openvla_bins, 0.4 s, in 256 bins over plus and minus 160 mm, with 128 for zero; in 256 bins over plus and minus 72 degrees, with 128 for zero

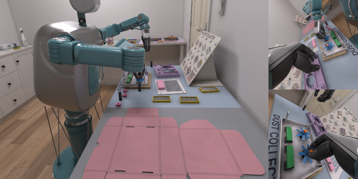R 25 -82 1130, 6 92 39, 78 -28 55, 7, tips 14 35 125, 24 57 126, 6 57 125. L 84 -280 1299, 6 92 39, -23 -36 90, 22, tips 15 -28 125, 24 -66 126, 7 -66 125. Base. Camera 418, -6 -92 -39

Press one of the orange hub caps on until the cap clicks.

128 128 128 128 128 128 51 129 123 128 128 135 128 128 134 128 128 128 128 128 128 128 61 128 128 128 128 128 128 128 128 128 128 128 128
